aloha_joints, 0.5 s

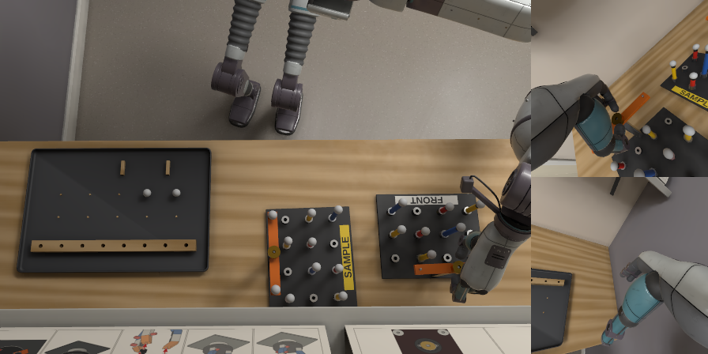R joints 118 64 -42 100 -113 103 -146, 734 -474 317, 0 0 -100, 98 -20 0, 119, tips 21 -14 152, 30 130 154, 6 130 155. L joints 141 91 -90 106 84 -70 18, 657 589 151, -2 -1 -100, -100 -3 2, 16, tips 24 -32 133, 26 -84 135, 9 -54 89. Torso joints 292. Camera 854 236 1154, -26 -7 -96, -29 96 0
[2.464, 1.583, -1.569, 1.849, 1.465, -1.230, 0.318, 0.14, 0.024, -0.032, 0.133, 0.026, -0.084, 0.135, 0.009, -0.054, 0.089, 2.057, 1.123, -0.726, 1.739, -1.969, 1.790, -2.546, 1.00, 0.021, -0.014, 0.152, 0.030, 0.130, 0.154, 0.006, 0.130, 0.155, 0.292]

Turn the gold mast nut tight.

[2.529, 1.458, -1.654, 1.954, 1.064, -1.711, 1.386, 0.10, 0.024, -0.036, 0.134, 0.026, -0.080, 0.136, 0.009, -0.055, 0.093, 2.059, 1.124, -0.727, 1.738, -1.969, 1.790, -2.546, 1.00, 0.021, -0.014, 0.152, 0.030, 0.130, 0.154, 0.006, 0.130, 0.155, 0.291]
